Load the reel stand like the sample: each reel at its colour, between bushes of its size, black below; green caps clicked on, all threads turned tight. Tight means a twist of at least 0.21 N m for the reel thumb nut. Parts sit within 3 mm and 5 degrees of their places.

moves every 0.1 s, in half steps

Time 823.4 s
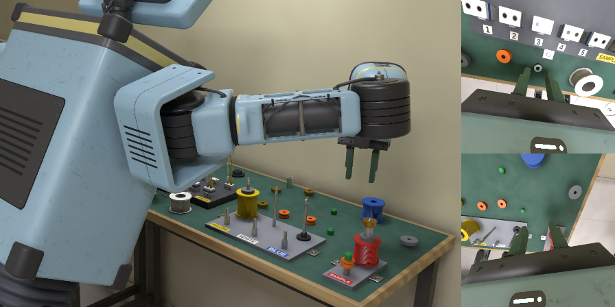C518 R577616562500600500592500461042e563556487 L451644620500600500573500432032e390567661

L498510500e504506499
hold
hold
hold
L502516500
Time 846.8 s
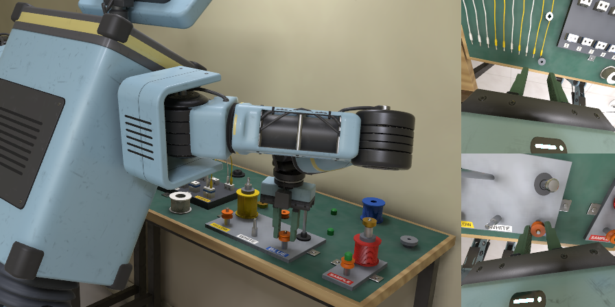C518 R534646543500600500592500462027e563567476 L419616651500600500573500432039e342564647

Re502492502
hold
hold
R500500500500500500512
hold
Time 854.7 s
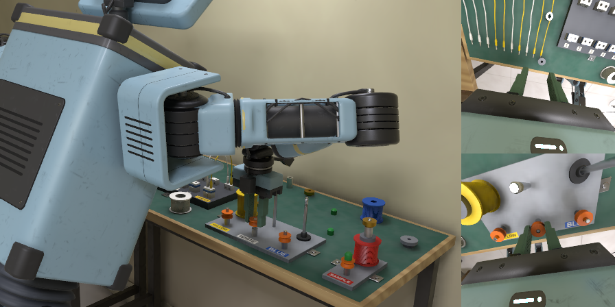C518 R518644558500600500574500432027e564565501 L419616651500600500573500432039e342564647

R500518500
R500512500
hold
hold
R500502500500500500512
hold
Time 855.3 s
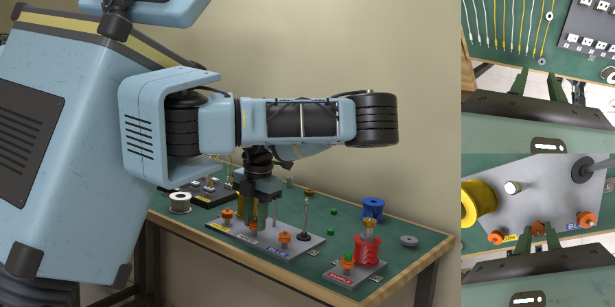C518 R518646558500600500574500432027e563565502 L419616651500600500573500432039e342564647

hold
hold
R500490500
R500474500
R504448503
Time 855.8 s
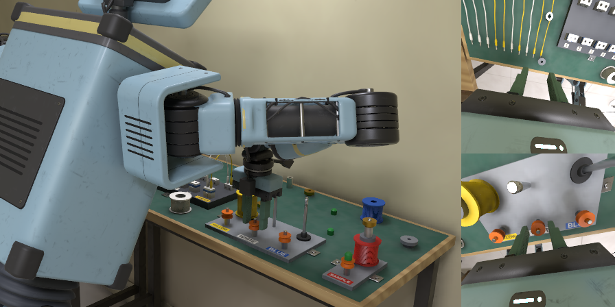C518 R518644558500600500574500432039e563564501 L419616651500600500573500432039e342564647

R510422502500498500500
R527410505500494500491
R551416512500492500500e498456467
R572434516500492500500e497468463
R588456520500494500500e498484469
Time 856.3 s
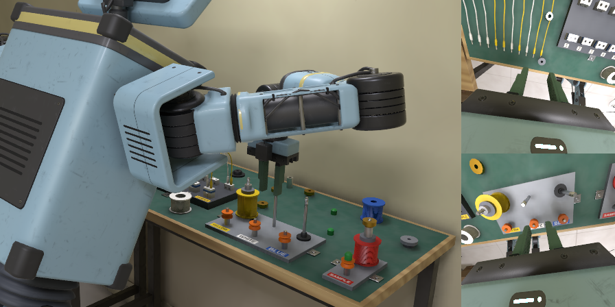C518 R526625560500600500577500436030e563554493 L419616651500600500573500432039e342564647

R599476524498494500500e500494478
R603492525500494500500
R599512524500494500500
R594534521500492498500
R580558520500492498500
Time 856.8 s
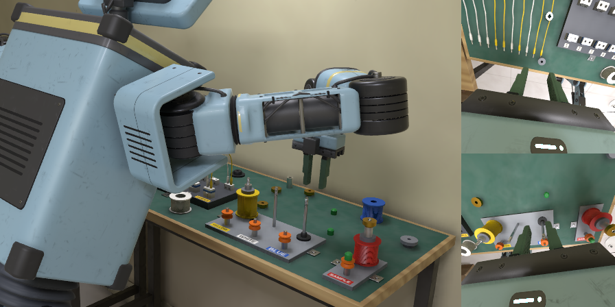C518 R555623566499600500581501441030e563556491 L419616651500600500573500432039e342564647

R560580514500492498500
R541588510500494498500e502534519
R521584506500494498500e501526516
R507564504
R502542500500498500500
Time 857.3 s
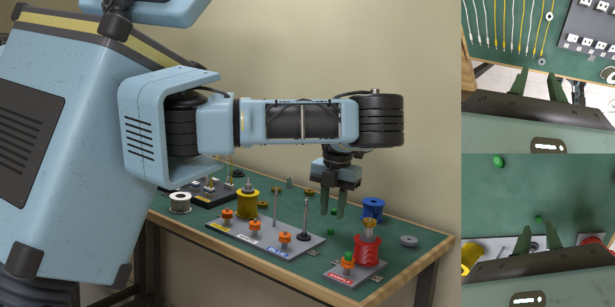C518 R565642568500600500584500445030e564564496 L419616651500600500573500432039e342564647

R500524500
hold
hold
hold
R500516500
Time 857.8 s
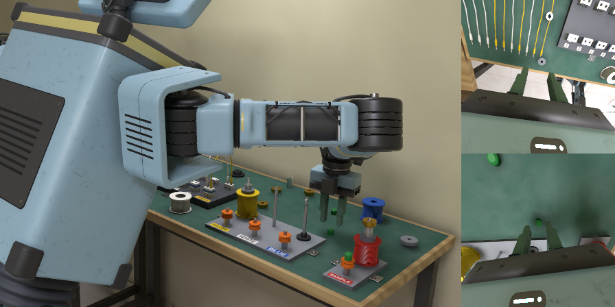C518 R565646569500600500584500446030e564566496 L419616651500600500573500432039e342564647

R502532500
R500534500
R500526500
R500516500
hold
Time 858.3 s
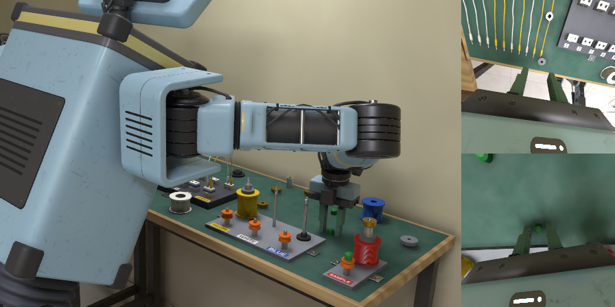C518 R565653569500600500584500446030e564569498 L419616651500600500573500432039e342564647

hold
R500498500500500500470
hold
hold
hold
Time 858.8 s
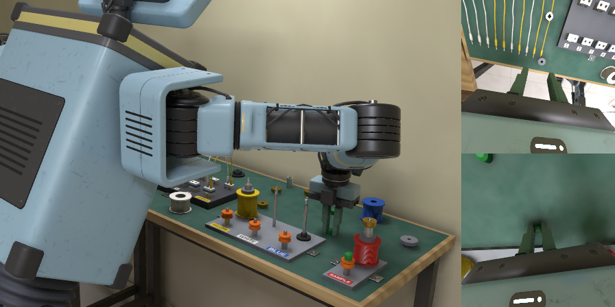C518 R565653569500600500584500446014e564569498 L419616651500600500573500432039e342564647

hold
hold
R500484500
R500464498
R496436497
R491416492
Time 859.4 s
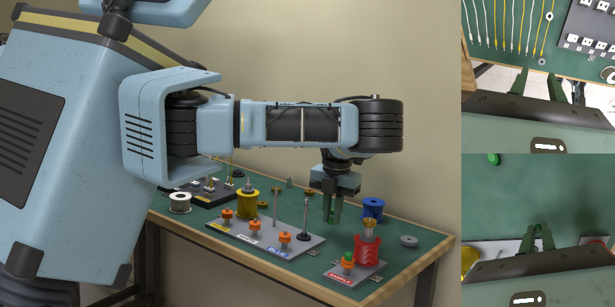C518 R564643568500600500584500446014e564566495 L419616651500600500573500432039e342564647

R482404486e499454473
R472406476
R456418463
R444434452
R434460442
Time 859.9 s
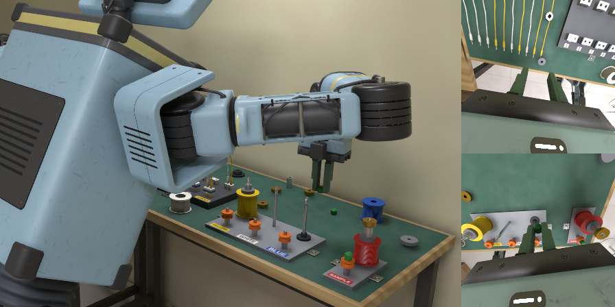C518 R553622559500600500584500446014e563557485 L419616651500600500573500432039e342564647

R425482436e493494452
R423504436e493502454
R428522441e493506462
R446542455
R465548471
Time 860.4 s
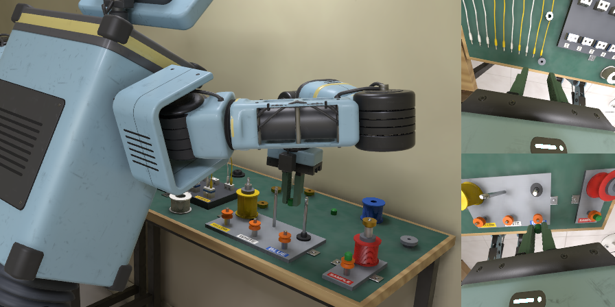C518 R536626545500600500584500446014e562558474 L419616651500600500573500432039e342564647

R482544486
R495530497
R498514500
hold
R500500500
hold
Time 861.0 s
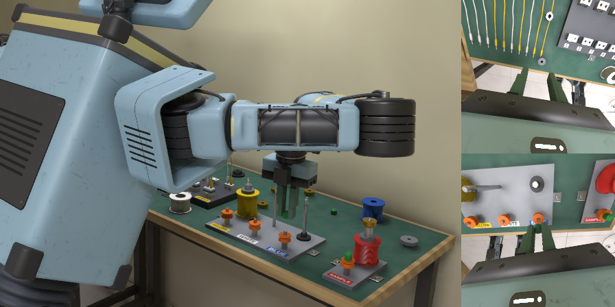C518 R534632544500600500584500446014e562561474 L419616651500600500573500432039e342564647

R502502500
R500512500
R500524500
R500532500
R500532500
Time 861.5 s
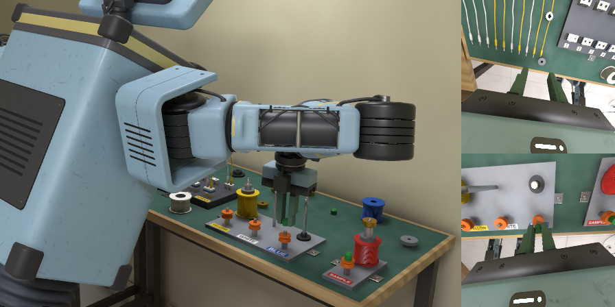C518 R534637544500600500584500446014e562563475 L419616651500600500573500432039e342564647

R500524500
R500516500
R500514500
R500514500
hold
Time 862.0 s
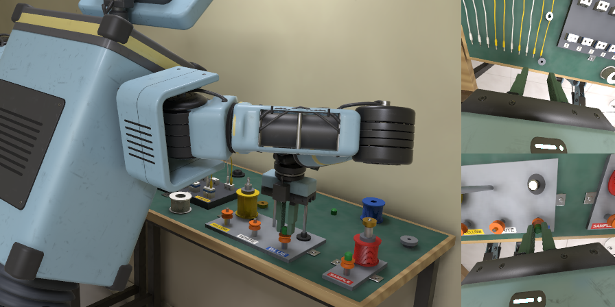C518 R534642544500600500584500446014e563565475 L419616651500600500573500432039e342564647

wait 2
R500506500
R500512500
R500518500
R500522500
hold
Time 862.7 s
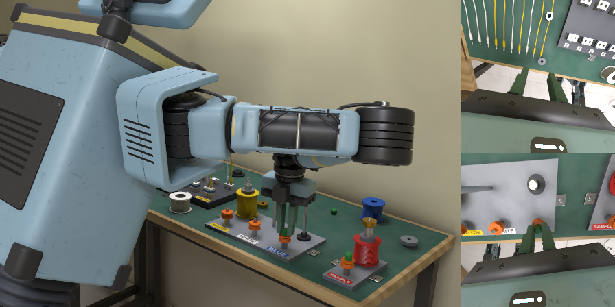C518 R534642544501600500584500446015e563565476 L419616651500600500573500432039e342564647

R500520500
hold
hold
R500510500
R500506500
R500500500
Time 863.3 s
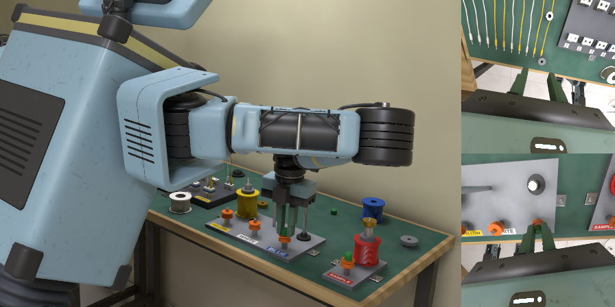C518 R534643544500600500584500446014e563566476 L419616651500600500573500432039e342564647

R500496500
hold
hold
R500496500500500500512
hold
hold
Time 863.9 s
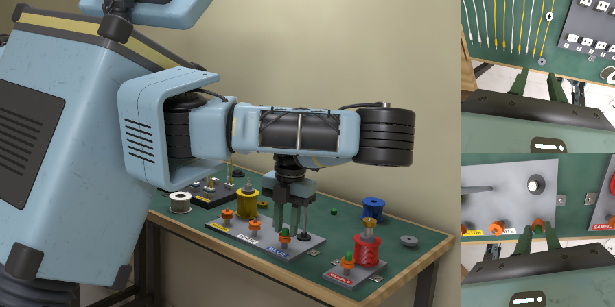C518 R535642544500600500584500446026e563565475 L419616651500600500573500432039e342564647

hold
R500492500e500488500
R500476500
R503452505
R506428509500504500500
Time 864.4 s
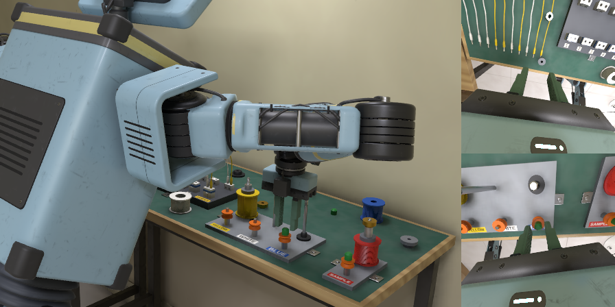C518 R535637544500600500584500446026e562562475 L419616651500600500573500432039e342564647

R517418526500506500503
R531426547500506500500
R544450566498506500500e504468552
R551476580498508500500e505476568
R555500584500508500500e504490570
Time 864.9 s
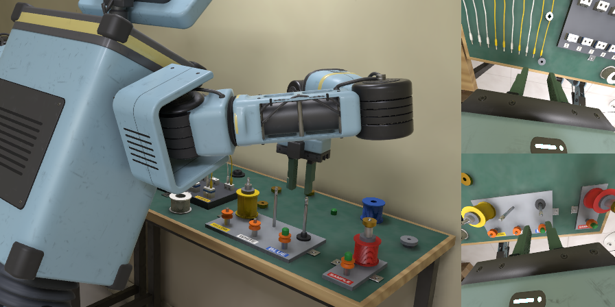C518 R544621558500600499581500441029e563555484 L419616651500600500573500432039e342564647

R555516584500506500500
R555526582502504498500
R555536582502504498500
R555540582500506500500
R553542580500506500500
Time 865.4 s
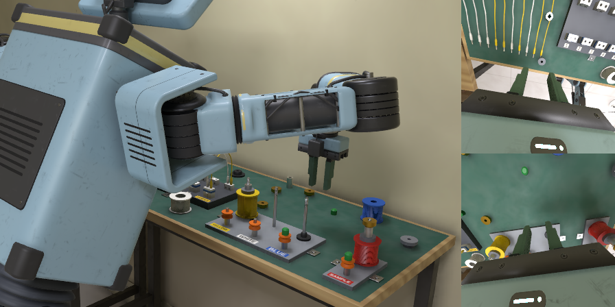C518 R559628580499600499577500437029e563558504 L419616651500600500573500432039e342564647

R552546578500506498500e484528580
R549550573502504498500e480528580
R542556564502504498500
R533558549500504498500
R522548531500504498500
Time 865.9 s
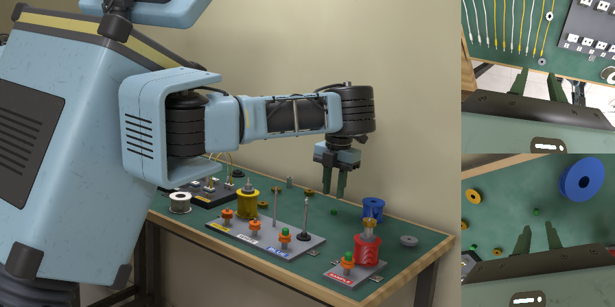C518 R571641597500600499574500433029e557567524 L419616651500600500573500432039e342564647

R511536515
R505522505
hold
hold
hold
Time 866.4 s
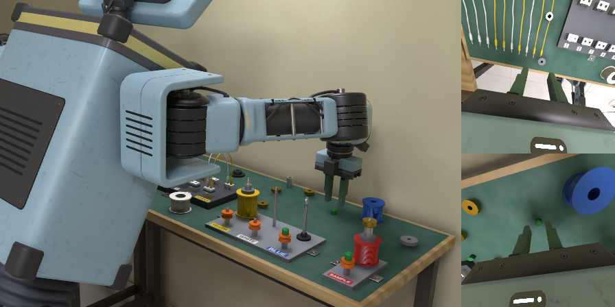C518 R572646599500600500574500432029e556570527 L419616651500600500573500432039e342564647

R500518498
R500534498
R500536498
R500526500
R500516500
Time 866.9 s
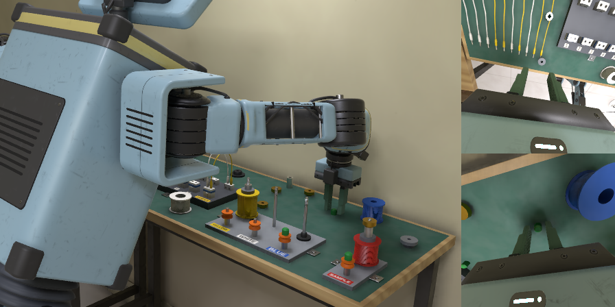C518 R572652599500600500574500432029e556574528 L419616651500600500573500432039e342564647

R500506500
hold
R500500500500500500470
hold
hold
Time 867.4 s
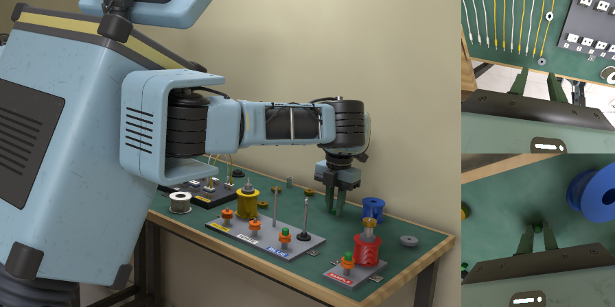C518 R572653599500600500574500433015e555574528 L419616651500600500573500432039e342564647

hold
hold
hold
R498480498
R495458495
R481432484
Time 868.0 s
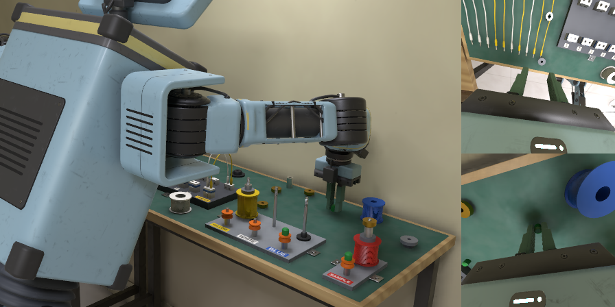C518 R572649599500600500574500432014e556572527 L419616651500600500573500432039e342564647

R463418470
R445416456
R433428448e518448442
R424442440e514452442
R419450437
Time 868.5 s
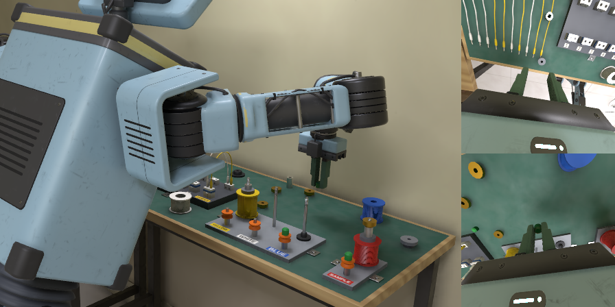C518 R557629588501600500574500432014e561558512 L419616651500600500573500432039e342564647

R415458434
R413464434
R412470431
R410478429e501480464
R410496429e502488472
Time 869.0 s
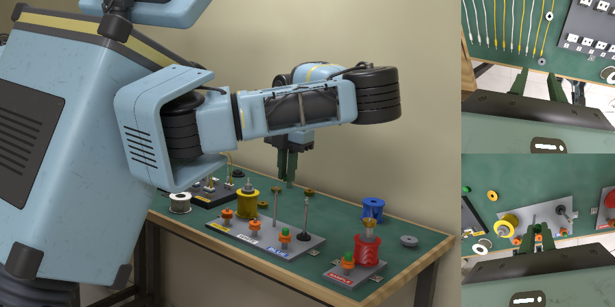C518 R534620570501600500574500432014e562553500 L419616651500600500573500432039e342564647

R415514434e501500484
R433540450e505514495
R456556467e505522507
R477550483
R491536492
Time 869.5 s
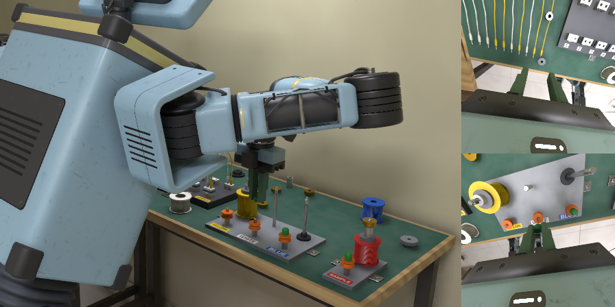C518 R519629559500600500574500432014e563556499 L419616651500600500573500432039e342564647

R498516500
hold
R500500500
hold
R500502500
R500512500
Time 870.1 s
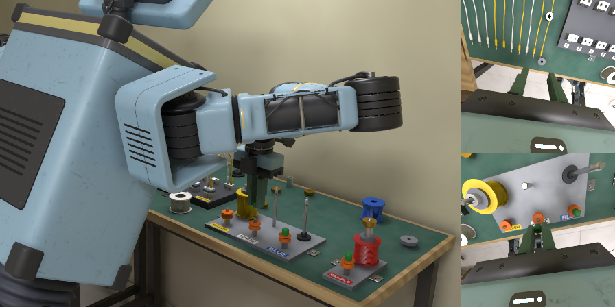C518 R518632559500600500574500432014e563557500 L419616651500600500573500432039e342564647

R500524500
R500530498
R500530500
R498524500
R500516500
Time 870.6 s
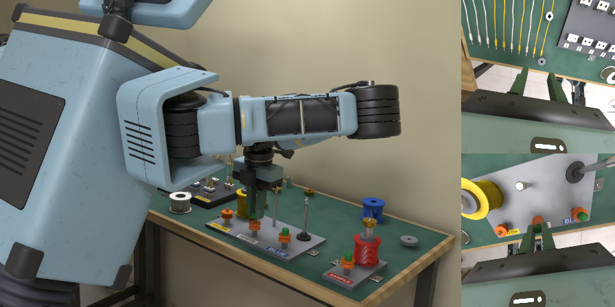C518 R518639558500600500574500432014e563561501 L419616651500600500573500432039e342564647

R500514500
R500514500
hold
R500502500
hold
hold
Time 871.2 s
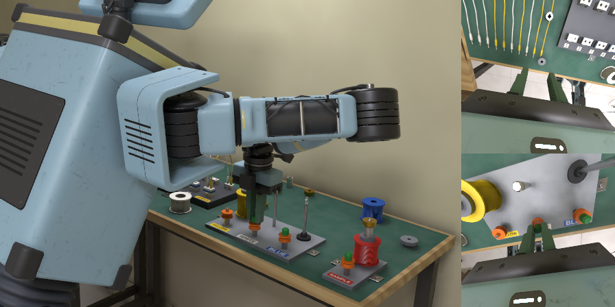C518 R518642558500600500574500432014e563563501 L419616651500600500573500432039e342564647

R500506500
R500514500
R500516500
R500520500
R500522500
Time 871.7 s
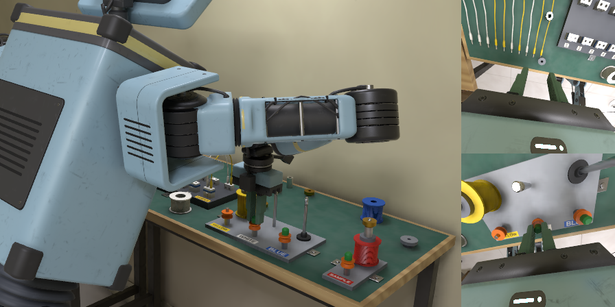C518 R518642558501600500574500432015e563563501 L419616651500600500573500432039e342564647

hold
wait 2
R500510500
R500506500
R498500500
R498496500
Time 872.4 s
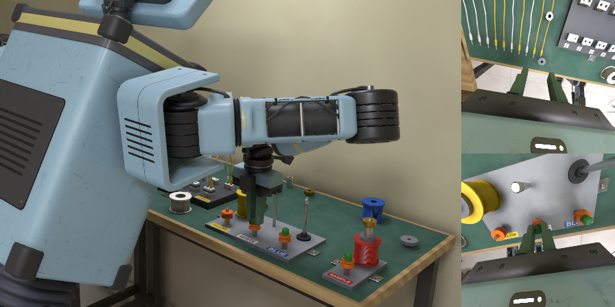C518 R518643558500600500574500432014e563564501 L419616651500600500573500432039e342564647

hold
hold
R500496500500500500512
hold
hold
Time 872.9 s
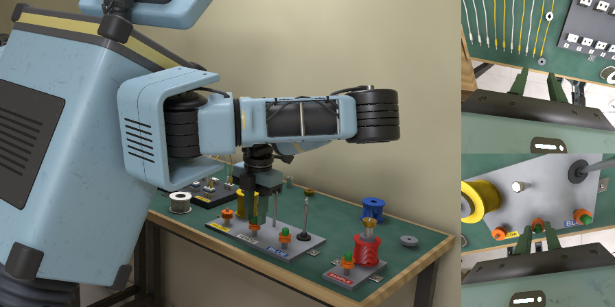C518 R518642558500600500574500432026e563563501 L419616651500600500573500432039e342564647

hold
R500498500
R500484500500502500500e501484496
R500464500500506500500e499474494
R500446508500518500500e496468499
R500436518500528500503
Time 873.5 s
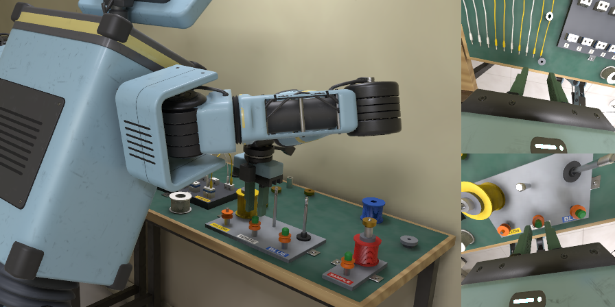C518 R518637559500600500571500430026e563559500 L419616651500600500573500432039e342564647

R500440533500534502500
R499450545500538502500
R498462559500538500500
R499474567498536500500
R499482575500538500500e479482563
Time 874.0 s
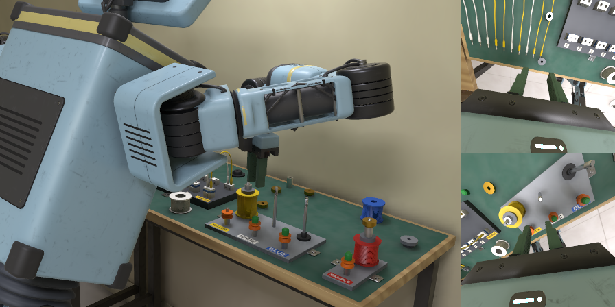C518 R518623572500600500542500409029e561553510 L419616651500600500573500432039e342564647

R500490582500538500500
R500498590500536500500
R500502594500536500500
R500510594502538500500
R498514591502538500500
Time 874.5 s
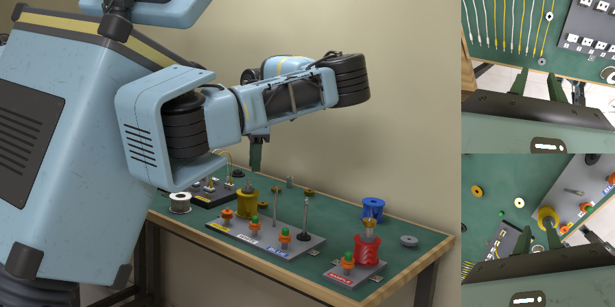C518 R519622596500600499507499400029e554552529 L419616651500600500573500432039e342564647

R499522587500536500500
R500528582500536498500
R502534574502536498500
R501542567502538500500
R501552555500538500500
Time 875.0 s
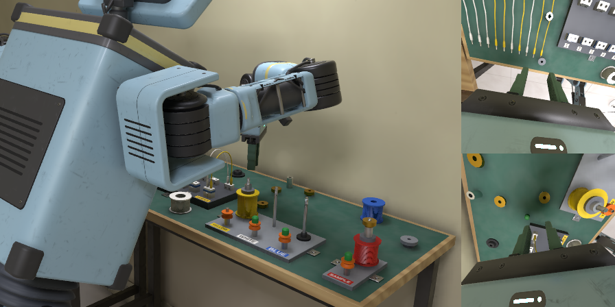C518 R519629615500600500476500403029e543559546 L419616651500600500573500432039e342564647

R501558545500536498500
R500558531502532498500
R500556518502526500500
R500544508500518500500e487520512
R499528504500512500500
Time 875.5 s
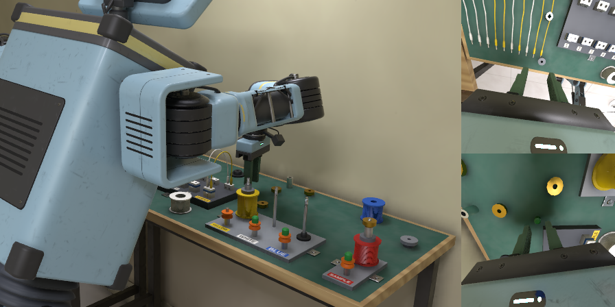C518 R519644625500600499448499414029e537568553 L419616651500600500573500432039e342564647

R500514500
hold
hold
hold
R502516500
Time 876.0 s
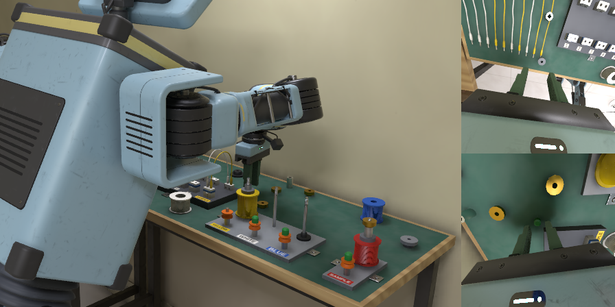C518 R519646625500600500446500416029e537569553 L419616651500600500573500432039e342564647

R502530500
R502536500
R502528500
R500516500
hold
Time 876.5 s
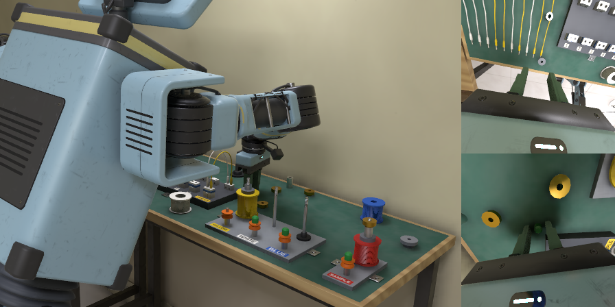C518 R519653625500600500446499416029e536573554 L419616651500600500573500432039e342564647

hold
R500500500500500500470
hold
hold
hold
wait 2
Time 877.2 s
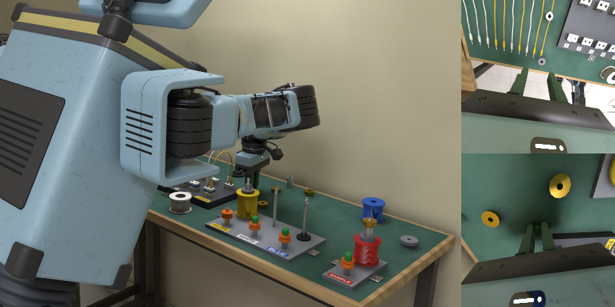C518 R519653625500600500446500416015e536573554 L419616651500600500573500432039e342564647

R500484498500498500500
R499462494500492500500
R496434481500484500500
R489418463500476500500
R481418441500470500500
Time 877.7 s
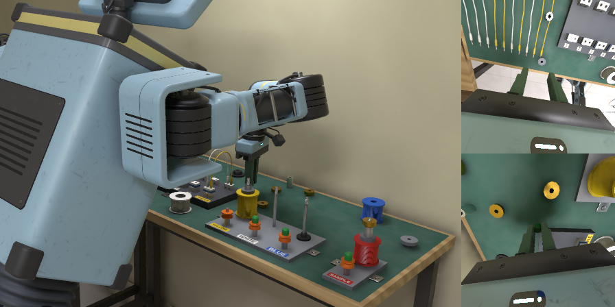C518 R518640621500600500456500410015e540565550 L419616651500600500573500432039e342564647

R476432424500470500500
R472444413500472500500e540448443
R470456404498472500500
R469466400498472500500
R469474400498472502500
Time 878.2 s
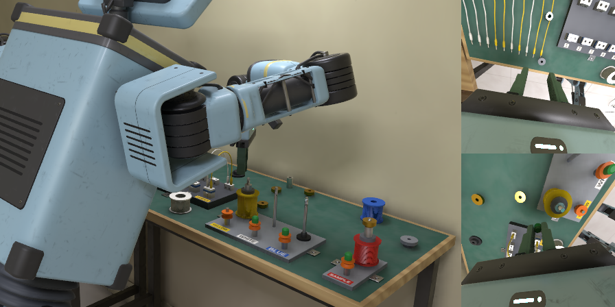C518 R510626598501600501482501402015e551553535 L419616651500600500573500432039e342564647

R467486398498472502500
R469500400498470500500e522490453
R473518419498470500500e517498467
R481534443498474502500e512510482
R490538469498482502500
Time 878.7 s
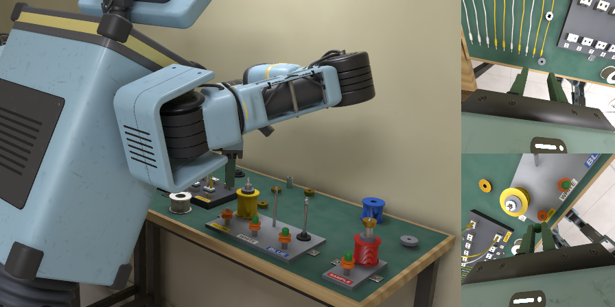C518 R502628575500600500508500400015e556551524 L419616651500600500573500432039e342564647

R496530489500490500500
R498516498
hold
hold
R500512500
